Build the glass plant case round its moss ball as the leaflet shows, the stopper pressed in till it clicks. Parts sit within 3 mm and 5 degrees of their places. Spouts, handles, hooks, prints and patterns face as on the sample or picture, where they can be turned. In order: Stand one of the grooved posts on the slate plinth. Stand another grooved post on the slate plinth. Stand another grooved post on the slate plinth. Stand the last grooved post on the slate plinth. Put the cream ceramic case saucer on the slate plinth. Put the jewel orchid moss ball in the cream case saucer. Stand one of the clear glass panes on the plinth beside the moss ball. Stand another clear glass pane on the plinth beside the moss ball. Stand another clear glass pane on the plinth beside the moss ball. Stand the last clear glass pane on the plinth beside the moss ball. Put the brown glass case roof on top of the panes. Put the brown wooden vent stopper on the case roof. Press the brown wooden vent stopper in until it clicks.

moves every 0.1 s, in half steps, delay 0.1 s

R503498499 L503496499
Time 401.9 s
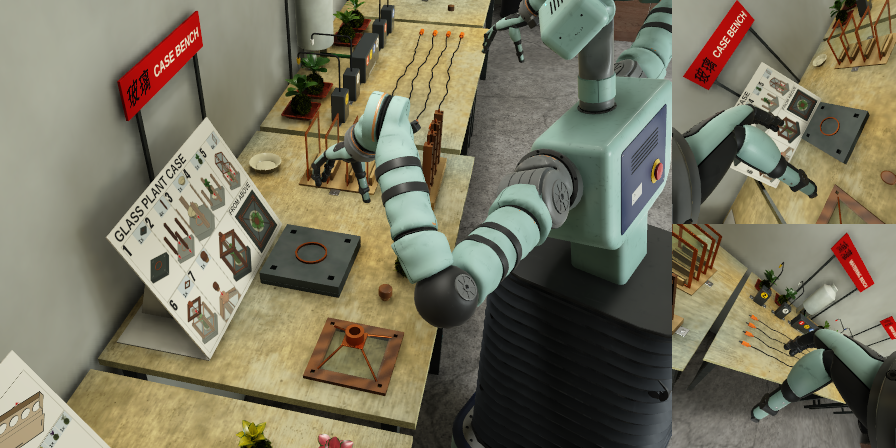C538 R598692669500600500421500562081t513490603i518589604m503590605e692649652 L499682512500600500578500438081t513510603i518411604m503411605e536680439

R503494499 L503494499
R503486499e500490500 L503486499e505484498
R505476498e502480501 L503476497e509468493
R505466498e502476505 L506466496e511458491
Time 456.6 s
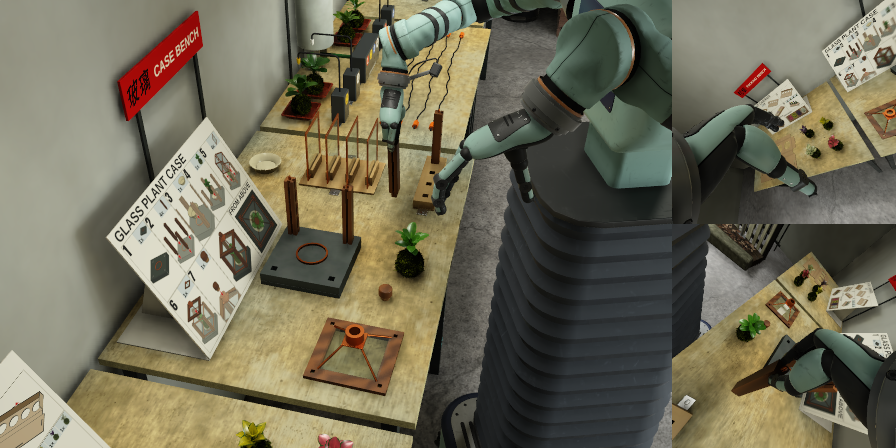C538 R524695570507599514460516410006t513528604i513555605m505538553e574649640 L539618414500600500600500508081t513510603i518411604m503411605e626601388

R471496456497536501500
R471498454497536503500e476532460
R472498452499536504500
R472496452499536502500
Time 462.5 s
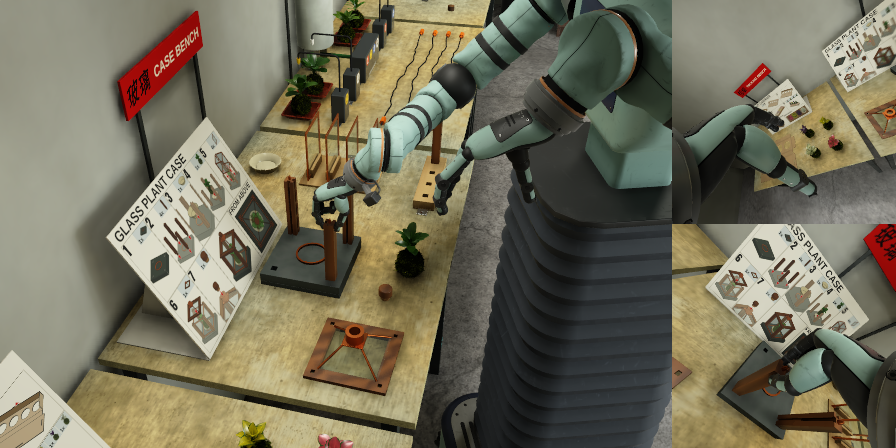C538 R492712523498600500404498529005t512528604i513553604m505538553e555668580 L539618414500600500600500508081t513510603i518411604m503411605e626601388

R501510504e497498503
R501508504
R501506503
hold
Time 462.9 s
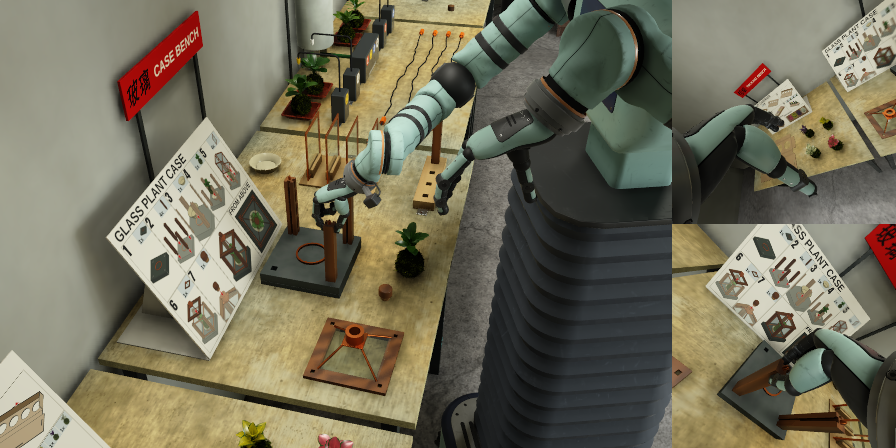C538 R492712523498600500404498529005t512528604i513553604m505538552e554668581 L539618414500600500600500508081t513510603i518411604m503411605e625601388

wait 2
Rt503523490i504479491
Rt501508498i501492498
Rt500499500i500501500
Rt500499500
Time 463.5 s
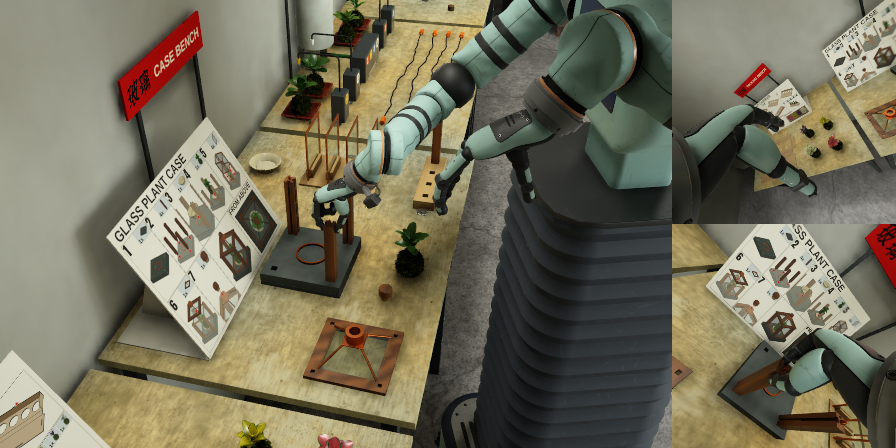C538 R492712523498600500404498529007t512527604i513555605m505538552e554668581 L539618414500600500600500508081t513510603i518411604m503411605e625601388

R501506504t500498500i500501500
Rt500498500i500501500
Rt500493500i500505500m500500502
Rt501490499i500508500m500499505
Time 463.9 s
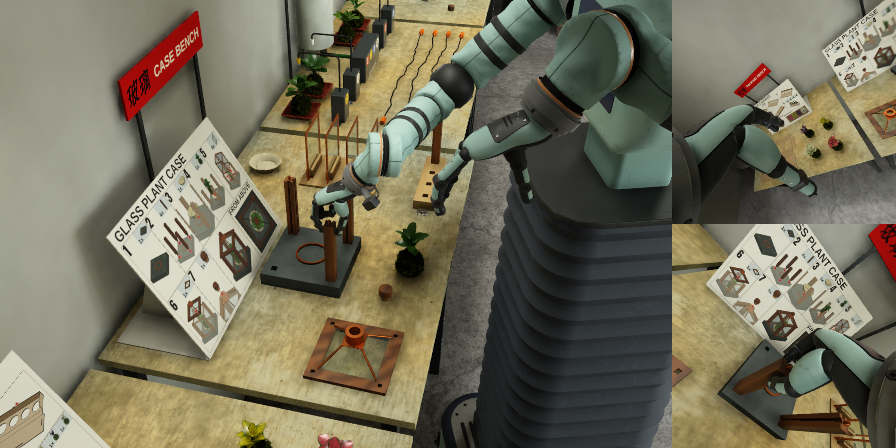C538 R492713523499600500404499529012t512523604i513557605m505538553e554668581 L539618414500600500600500508081t513510603i518411604m503411605e626601388

Rt501492500m500499507
Rt501496500i500503500m500499506
R502496501i500500501m500500505
R502492501
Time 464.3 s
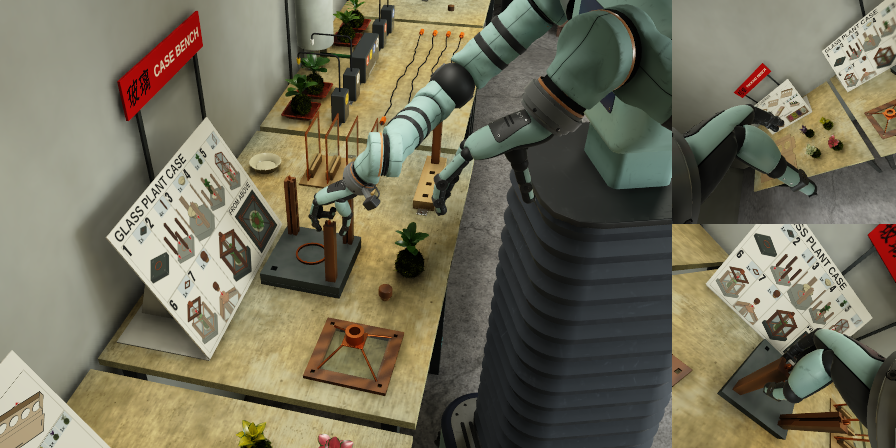C538 R492713523499600500404499529021t513516604i513563605m505536560e554668581 L539618414500600500600500508081t513510603i518411604m503411605e626601388

R501486503i500499500m500500502
R501470503
R502454505
R506444515
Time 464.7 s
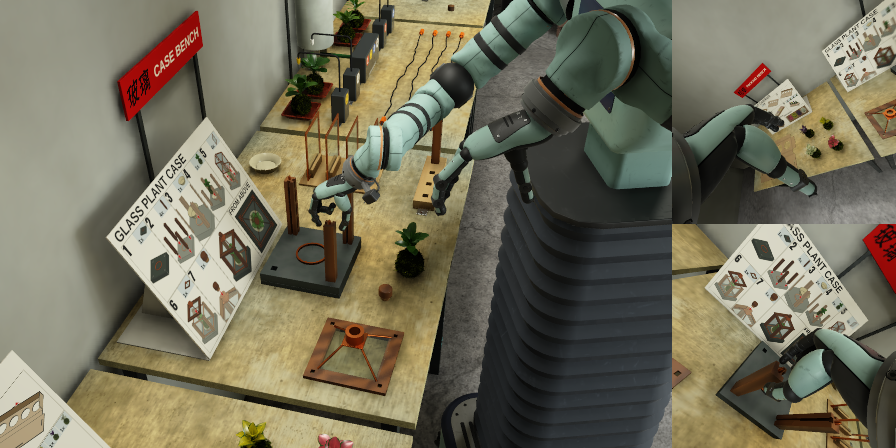C538 R492707523499600500404499529021t513516604i513562605m505536562e554668581 L539618414500600500600500508081t513510603i518411604m503411605e626601388

R509436529i500501500e499498521
R512432551
R514432570
R517432580
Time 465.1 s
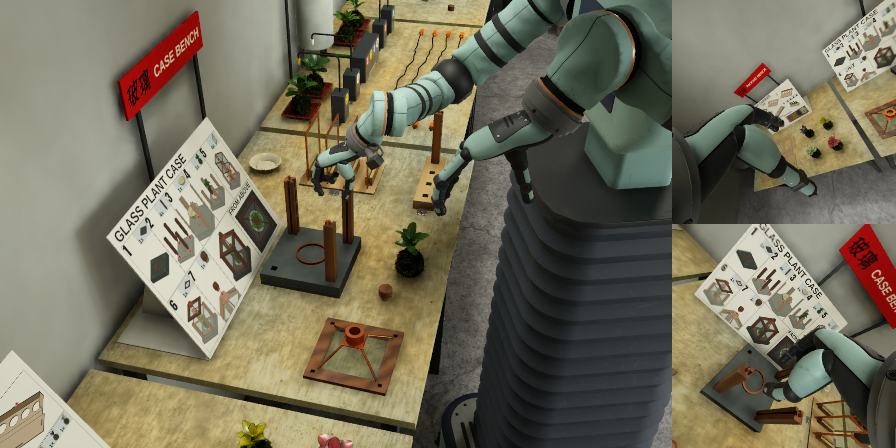C538 R494693533498600499404499529021t513516604i513563605m505536562e556669589 L539618413500600500600500508081t513510603i518411604m503411605e626601388

R517432584e515506548
R519432585e514502545
R521434586
R524444589
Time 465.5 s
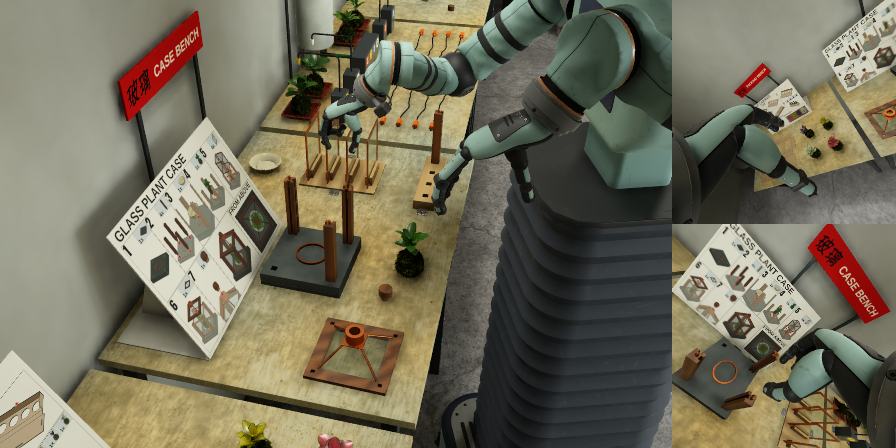C538 R499678552498600499404499529021t513516604i513563605m505536562e560670599 L539618414500600500600500508081t513510603i518411604m503411605e626601388

R530458591
R538474593e537506557
R543488597
R548496599501498498500
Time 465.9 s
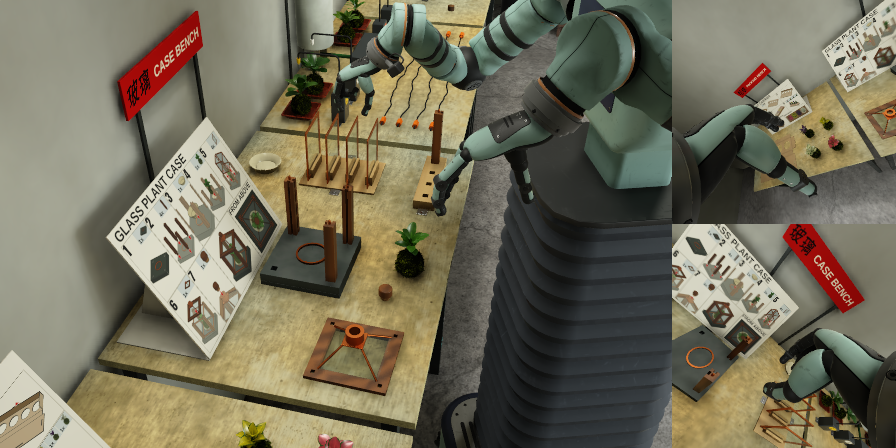C538 R506672572498600499404498529021t513516604i513563605m505536562e569672612 L539618413500600501600500508081t513510603i518411604m503411605e626601388

R553500599
R556504596501498498500
R557508592
R562518585501498498500e605498551
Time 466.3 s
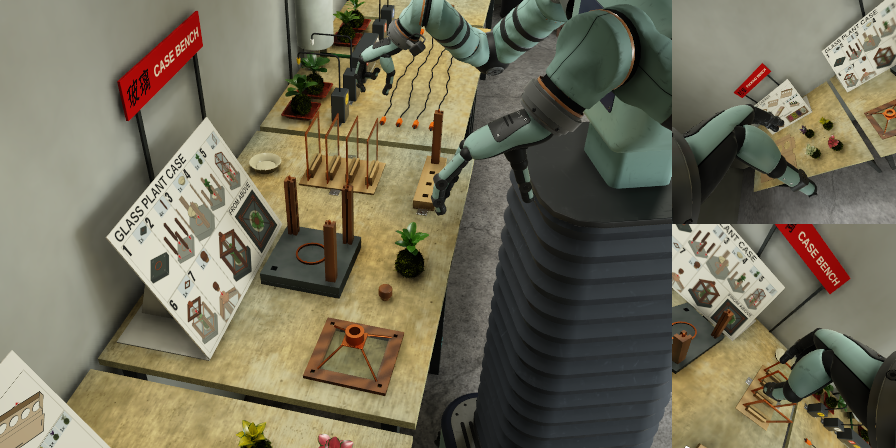C538 R519673593499600499404499527021t513516604i513563605m505536562e588671628 L539618414500600500600500508081t513510603i518411604m503411605e626601388

R564530577e617502534
R566538573e626500520
R566544572e630496509
R567546570e630492498
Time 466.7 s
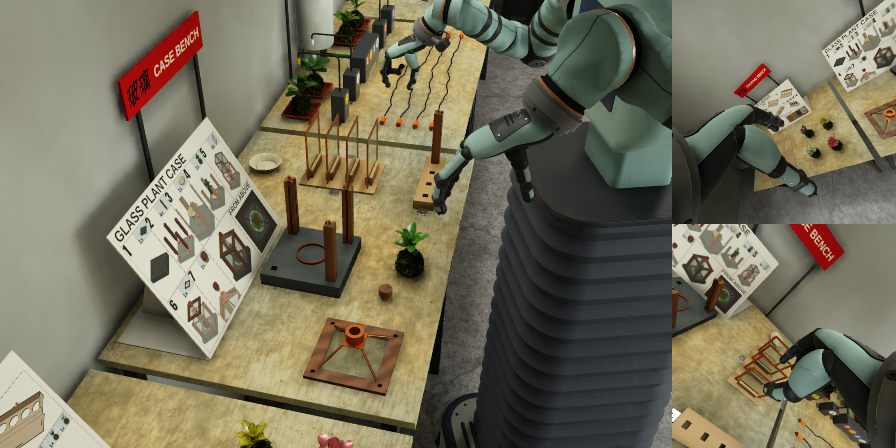C538 R533682609499600499404500526021t513516604i513563605m505536562e616670633 L539618414500600500600500508081t513510603i518411604m503411605e626601388

R567546570e625486488
R567546570e617480479
R566546567e605478473
R559546561
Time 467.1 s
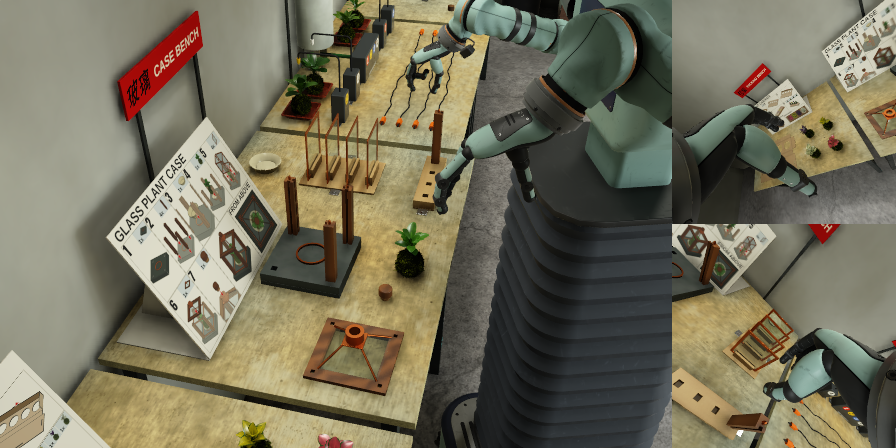C538 R548692624500600499404500526021t513516604i513563605m505536562e642666629 L539618414500600500600500508081t513510603i518411604m503411605e626601388

R548544551502498501500
R529538533
R513532517
R504522506
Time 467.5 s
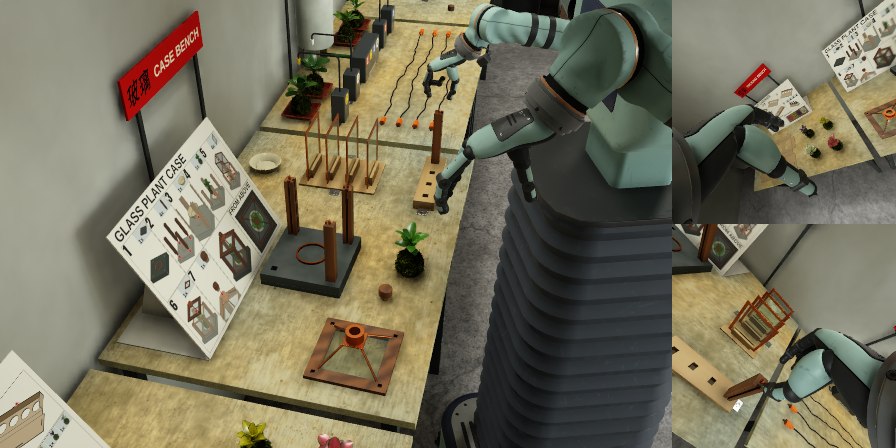C538 R556701632499600500403499525021t513516604i513563605m505536562e652664624 L539618414500600500600500508081t513510603i518411604m503411605e626601388

R499510502
hold
R498498499
hold
hold
